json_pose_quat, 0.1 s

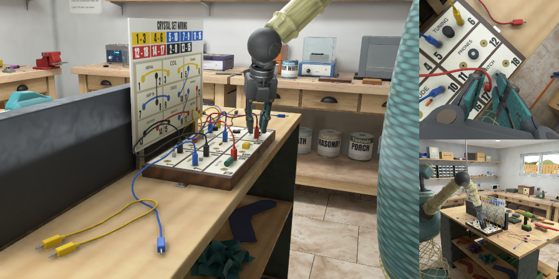R 608 -288 950, 18 -23 -96, -75 -66 1, 24. Base. Camera 52 684 1219, 57 -77 -27, -80 -60 2
{"arm": {"position": [0.608, -0.288, 0.950], "rotation": [0.067, 0.900, -0.409, 0.133], "gripper": 0.024}, "base": [0.000, 0.000, 0.000]}

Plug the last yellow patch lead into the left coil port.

{"arm": {"position": [0.598, -0.275, 0.963], "rotation": [0.063, 0.901, -0.410, 0.125]}}
